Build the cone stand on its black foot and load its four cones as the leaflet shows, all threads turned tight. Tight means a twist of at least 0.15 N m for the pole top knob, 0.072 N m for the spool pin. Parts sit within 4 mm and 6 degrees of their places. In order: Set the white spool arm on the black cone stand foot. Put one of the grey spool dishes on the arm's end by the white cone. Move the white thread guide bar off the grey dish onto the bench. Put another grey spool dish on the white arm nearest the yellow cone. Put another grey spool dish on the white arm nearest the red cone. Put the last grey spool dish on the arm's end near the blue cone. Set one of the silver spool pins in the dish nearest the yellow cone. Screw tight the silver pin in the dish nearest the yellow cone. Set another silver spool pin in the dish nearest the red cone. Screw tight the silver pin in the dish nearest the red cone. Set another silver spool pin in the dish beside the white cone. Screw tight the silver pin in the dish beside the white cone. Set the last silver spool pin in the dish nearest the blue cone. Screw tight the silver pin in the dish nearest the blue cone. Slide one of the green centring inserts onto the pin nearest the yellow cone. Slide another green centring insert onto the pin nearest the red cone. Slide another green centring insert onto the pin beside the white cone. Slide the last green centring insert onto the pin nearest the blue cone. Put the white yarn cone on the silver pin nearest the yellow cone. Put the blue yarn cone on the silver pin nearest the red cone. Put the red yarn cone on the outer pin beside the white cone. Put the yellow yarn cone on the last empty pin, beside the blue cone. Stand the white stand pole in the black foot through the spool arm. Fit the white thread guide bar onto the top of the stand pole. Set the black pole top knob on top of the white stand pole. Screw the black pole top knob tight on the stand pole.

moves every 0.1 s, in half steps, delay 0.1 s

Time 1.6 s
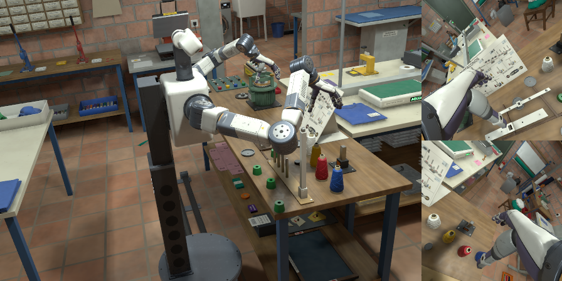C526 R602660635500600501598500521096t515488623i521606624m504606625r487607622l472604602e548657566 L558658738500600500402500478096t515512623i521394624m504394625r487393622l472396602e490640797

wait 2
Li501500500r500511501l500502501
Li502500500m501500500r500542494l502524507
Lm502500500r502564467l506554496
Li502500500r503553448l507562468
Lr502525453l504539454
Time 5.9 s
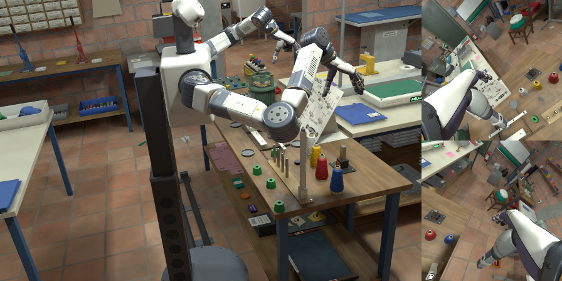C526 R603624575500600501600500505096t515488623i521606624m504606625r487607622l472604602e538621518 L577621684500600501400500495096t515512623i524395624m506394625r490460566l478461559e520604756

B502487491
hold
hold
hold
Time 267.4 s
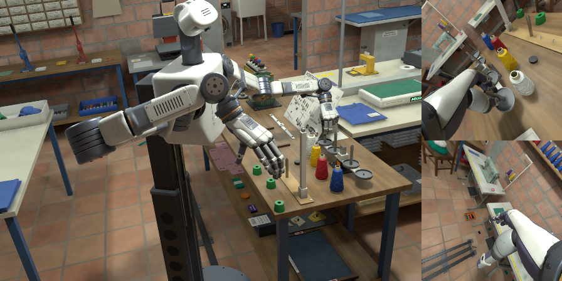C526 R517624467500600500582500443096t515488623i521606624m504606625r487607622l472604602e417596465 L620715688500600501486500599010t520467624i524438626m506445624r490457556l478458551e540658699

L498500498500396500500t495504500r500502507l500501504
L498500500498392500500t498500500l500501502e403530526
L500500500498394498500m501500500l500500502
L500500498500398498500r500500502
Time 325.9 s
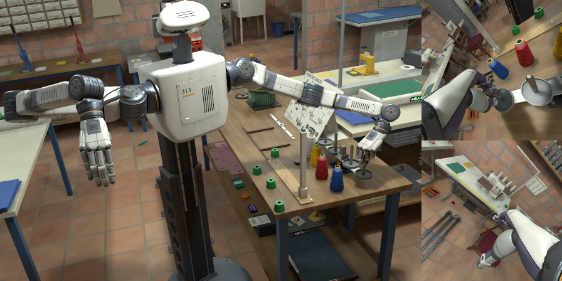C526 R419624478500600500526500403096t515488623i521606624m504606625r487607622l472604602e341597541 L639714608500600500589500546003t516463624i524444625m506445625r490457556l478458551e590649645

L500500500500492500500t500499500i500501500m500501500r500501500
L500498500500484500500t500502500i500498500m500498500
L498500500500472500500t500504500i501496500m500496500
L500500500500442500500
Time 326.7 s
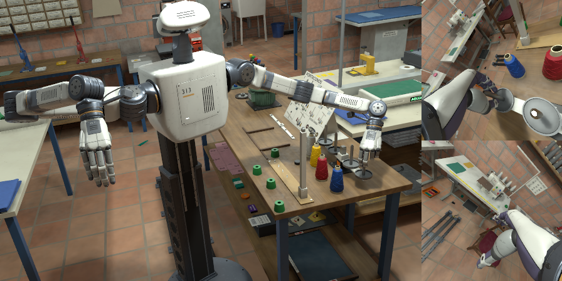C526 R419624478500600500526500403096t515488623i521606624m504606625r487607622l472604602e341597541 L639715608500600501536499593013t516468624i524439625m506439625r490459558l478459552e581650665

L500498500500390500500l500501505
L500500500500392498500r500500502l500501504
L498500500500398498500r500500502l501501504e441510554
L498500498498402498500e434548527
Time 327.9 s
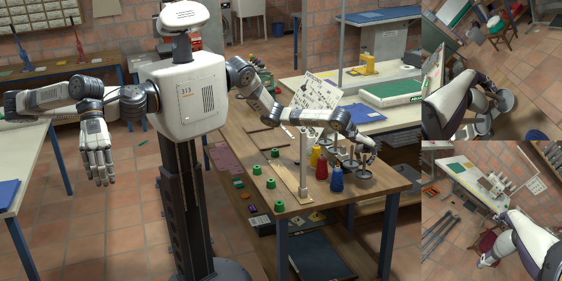C526 R419624478500600500526500403096t515488623i521606624m504606625r487607622l472604602e341596541 L639714608501600499400500491015t516468624i524438625m506437625r490460566l479461560e554676666

L499500496502432502500
hold
hold
L498502502
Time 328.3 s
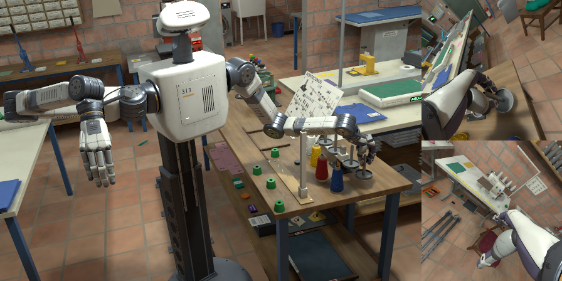C526 R419624478500600500526500403096t515488623i521606624m504606625r487607622l472604602e341596541 L639714608500600500411500453015t516469624i524438625m506437625r490460566l479461560e555683651

hold
L500502500500500500500
Lt499495500i500504500m500505500
L500502500500504500500
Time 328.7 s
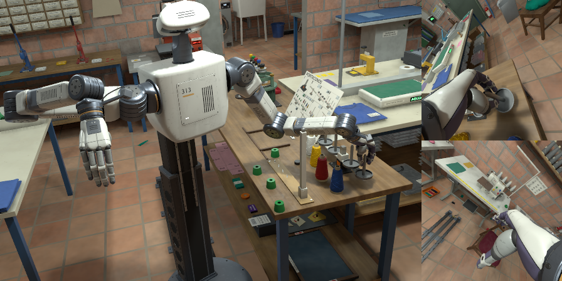C526 R419624478500600500526500403096t515488623i521606624m504606625r487607622l472604602e341596541 L639714608500600500411500454014t515468624i524439625m506438625r490460566l479461560e555683651

L500502500500508500500t500495500i499504500m500505500
L500500500500510500500t500501500i499505500m500505500
L500500500500508500500m500505500
L500502500500508500500t500498500i500501500m500501500
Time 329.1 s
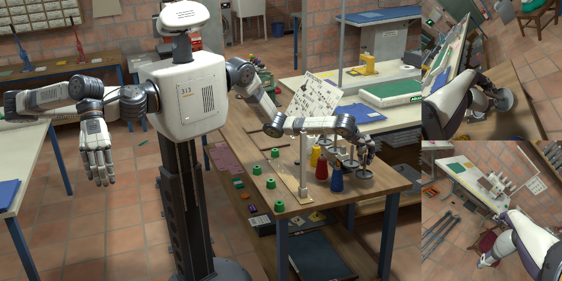C526 R419624478500600500526500403096t515488623i521606624m504606625r487607622l472604602e341596541 L639714608500600500409500458007t515466625i524443626m506444626r490460566l479461560e554682652

L500502500500510500500t501489497i500501499m500501498r500500499l500500499
L500502500500518500500t502482494i499503498m500503497r500500497l500500497
L500500502500532500500t502480493i499507497m500507496l501500497
L500500500500562500500t501489496i499506498m500505498r500500497
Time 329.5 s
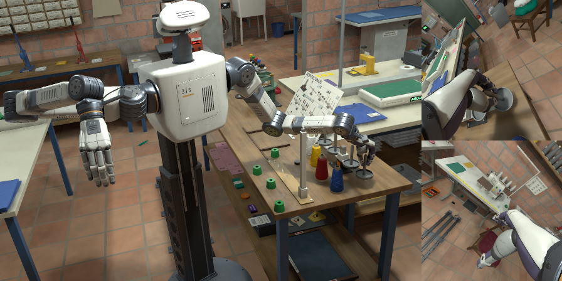C526 R419624478500600500526500403096t515488623i521606624m504606625r487607622l472604602e341596541 L639715608500600500405500470004t516462624i524442625m506444625r490460564l479461557e554681656

L500500500500590500500t500490497r500500497l501499497e503448593
L500500500498606500500m500505498
L500500500498608500500r500500497
L500500498498606500500t500488496i498506498m500506498r499500497l500500498
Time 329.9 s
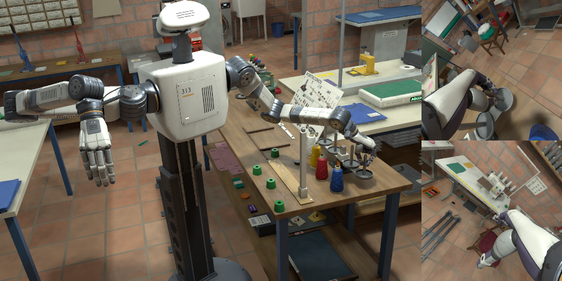C526 R419624478500600500526500403096t515488623i521606624m504606625r487607622l472604602e341597541 L638715608500600500403500525004t516462624i524443625m506444625r491460561l479460555e555673670

L500500498500602500500t500485494i498507497m500507497l500500498
L502498500500596500500t500484494i498508497r500499497l500500498e550426527
L502498500498594500500r500499498l500499498
L502500498498594500500
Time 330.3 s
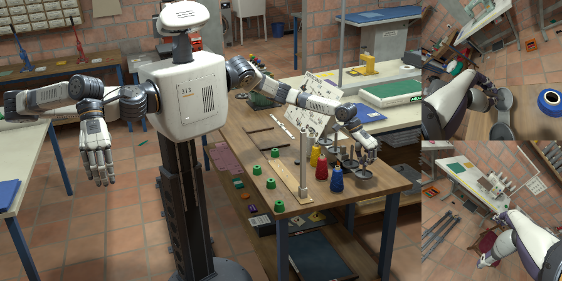C526 R419624478500600500526500403096t515488623i521606624m504606625r487607622l472604602e341597541 L638715608500600501447499585003t516462624i524443625m506444625r490459557l479460552e565654681

L502500498498598500500
L500500498500604500500r500499499l500499499
L500500498500608502500
L500500498500610502500
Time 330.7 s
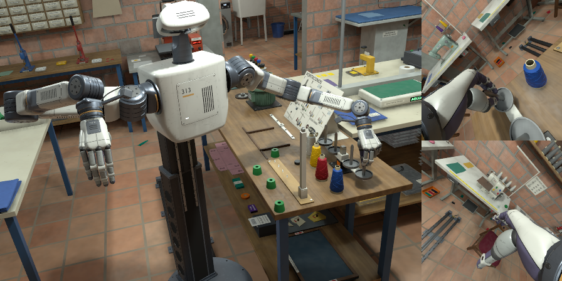C526 R419624478500600500526500403096t515488623i521606624m504606625r487607622l472604602e341597541 L639715608501600500511500599003t516463624i524443625m506444625r490458556l478458551e576651671

L500500498500610502500
L498500498500610500500
L498500498500612500500
L498498498502594502500
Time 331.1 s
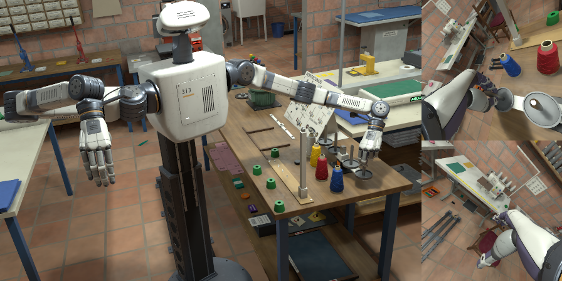C526 R419624478500600500526500403096t515488623i521606624m504606625r487607622l472604602e341597541 L639715608501600499575500566003t516462624i524443625m506444625r490458556l478458551e588650652

L498498498503554504500
hold
Lt499487495i498506497m499506497r499499500
Lt498490496i499505498m500504497
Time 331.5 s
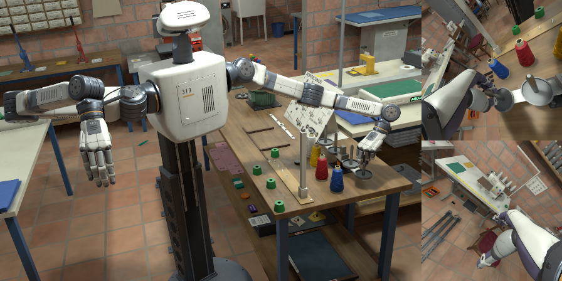C526 R419624478500600500526500403096t515488623i521606624m504606625r487607622l472604602e341597541 L639715608500600500589501546003t516462624i524443625m506444625r490458556l478458551e590649645

hold
Lm500505498
Lt499492498i499505499m500504499
L500500500500498500500t499496499i499502499m500502499
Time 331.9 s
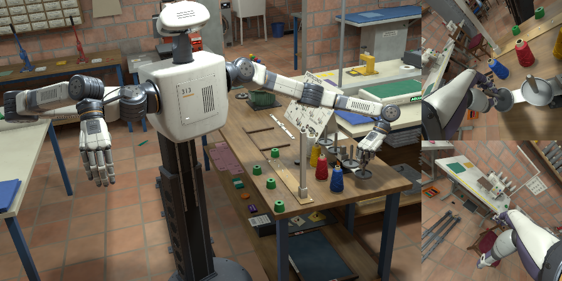C526 R419624478500600500526500403096t515488623i521606624m504606625r487607622l472604602e341597541 L639715608499600500588500547004t516462624i524443625m506444625r490457556l478458551e590649644

L500500500500494498500t500501500i500499500m500499500
L500500500500486498500t500503500i500497500m500497500
L500500500500476500500t500503500i500496500m500496500
L500500500500448500500
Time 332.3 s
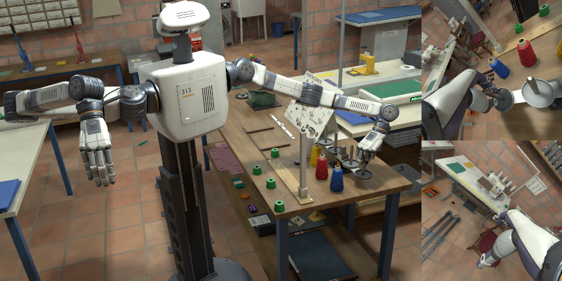C526 R419624478500600500526500403096t515488623i521606624m504606625r487607622l472604602e341597541 L639715608500600500584500554009t516465624i524440625m506441625r490457556l478458551e589650647

L500500502500420500500t500502500i500499500r500501501l500501501
L498500502500400500500t500502500m500498500r500502504
L498498502498394500500t500502500i499500500r500501504l501502505
L498498500498390500500r500501507l501501504
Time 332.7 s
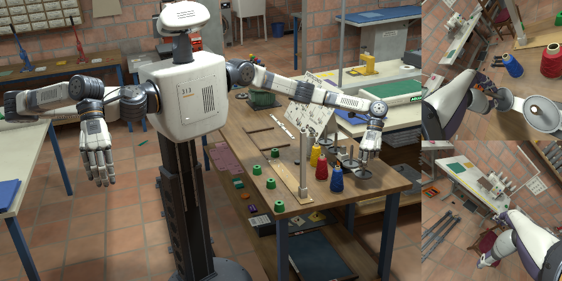C526 R419624478500600500526500403096t515488623i521606624m504606625r487607622l472604602e341597541 L639715608500600501539499592014t515467624i524439625m506438625r490459559l478459552e581650664

L500498500500388500500i500499500l501501506
L500500498500390500500t500501500r500501505
L500500498500396498500r500500502l500501504e444504557
L500500498498402498500r500500502l500500502e435540531
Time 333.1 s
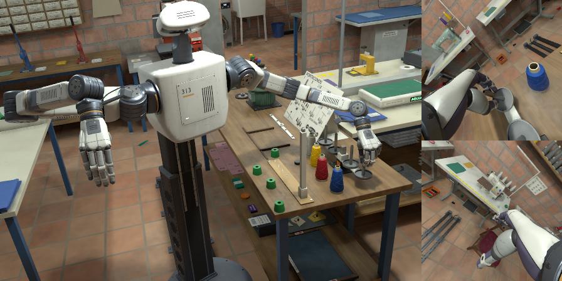C526 R419624478500600500526500403096t515488623i521606624m504606625r487607622l472604602e341597541 L639715608499600501468499595015t515468624i524438625m506438625r490460565l479461558e570650679

L500500500498406498500e432570505
L500500500498404498500e436580486
L502500500500400500500
L502500498500394500500
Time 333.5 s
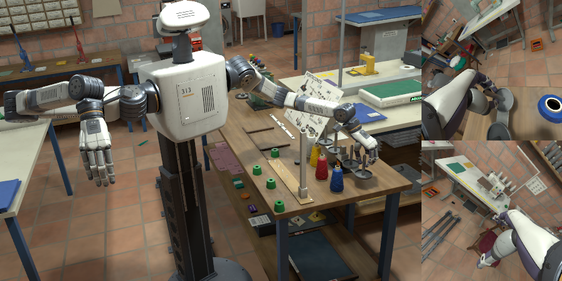C526 R419624478500600500526500403096t515488623i521606624m504606625r487607622l472604602e341596541 L639715608500600499417500556015t515469624i524438625m506438625r490460566l478461560e558664678

L502502498502388500500
L500500498502386500500
L500500498502388502500
L500502498500392502500
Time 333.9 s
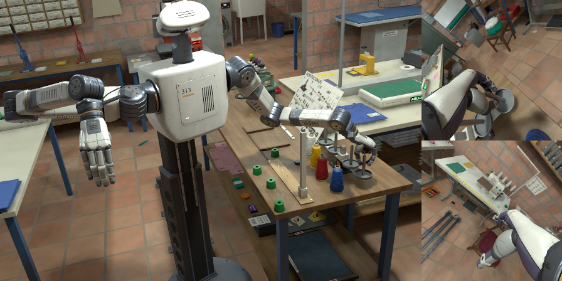C526 R419624478500600500526500403096t515488623i521606624m504606625r487607622l472604602e341597541 L639715608500600499401500486016t515469624i524438625m506438625r490460566l478461560e553679661

L500502498502424502500
hold
L498502500502492502500
hold
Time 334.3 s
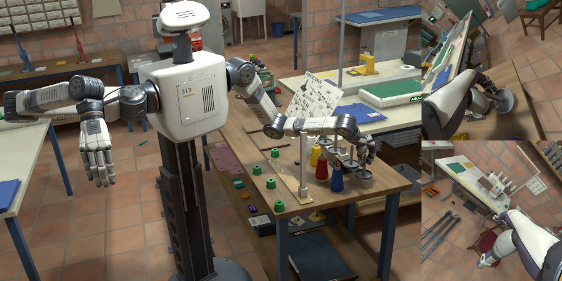C526 R419624478500600500526500403096t515488623i521606624m504606625r487607622l472604602e341597541 L639715608500600500411500453016t515469624i524438625m506438625r490460566l478461560e554683650

hold
L500500498500504500500t500496500i500504500m500504500
L500500498500508500500
L500500500500510500500t500496500i500505500m500504500
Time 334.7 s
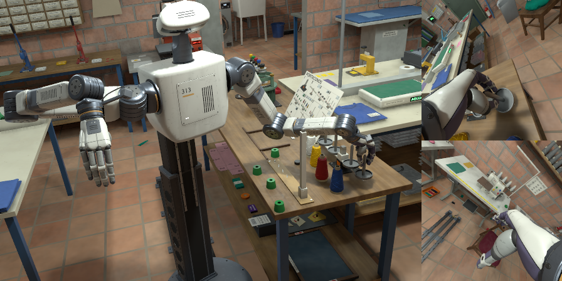C526 R419624478500600500526500403096t515488623i521606624m504606625r487607622l472604602e341596541 L639715608500600500411500455011t515467624i524440625m506441625r490460566l478461560e554683651

L500500502500510500500t500496500i500505500m500505500
L500500502500508500500t500496500i500505500
L500500500500510500500t500501500i500505500m500505500
L500502500500516500500t500496499i499502499m500501499
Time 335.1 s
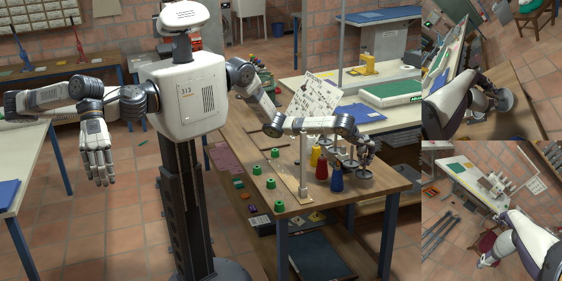C526 R419624478500600500526500403096t515488623i521606624m504606625r487607622l472604602e341596541 L639715608500600500408500461006t515466625i525444626m506444626r490460566l478461560e554683653

L500502500500530500500t501489496i498504498m500504498r500500498l501500498
L500502500500558500500t501482494i498505497m499504497r500500497
L500500500500588500500t501484494m499505497l501500497
L498500500500604500500t501484495i499507498m499507497r500500497
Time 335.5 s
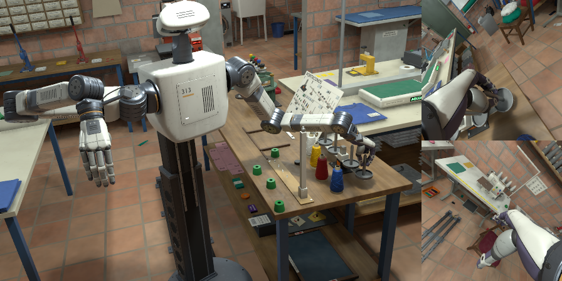C526 R419624478500600500526500403096t515488623i521606624m504606625r487607622l472604602e341597541 L638715608500600500400500496004t516463624i524444625m506444625r490460564l479461557e553678663

L500500502500608500500t501484494i498508497r500500497l501500498
L500500500498608500500t500484495i498509497m500508497l500500498
L502500500498606500500r500500497l500500498
L502498500498602500500l500500498
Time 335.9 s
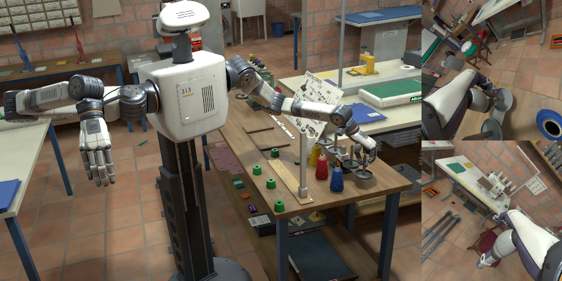C526 R419624478500600500526500403096t515488623i521606624m504606625r487607622l472604602e341596541 L638715608500600500423500563003t516463624i524445625m505445625r490460561l479461555e559662679

L502498500500598500500e554442504
L502500500500598500500t499484494r500499497l500499498
L502500498498602500500
L502500498498606500500
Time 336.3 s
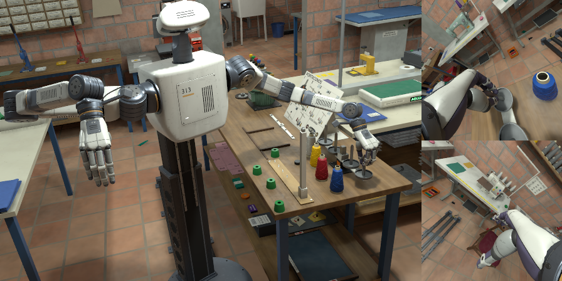C526 R419624478500600500526500403096t515488623i521606624m504606625r487607622l472604602e341596541 L638715608500600501477499597003t516463624i524445625m506445625r490459558l478460553e570653677

L500500498498608500500m500507496r500499498l500499499
L500500498500610500500
L500498500500610500500
L502498500502610500500t498484494i498508497r500498499l500499499
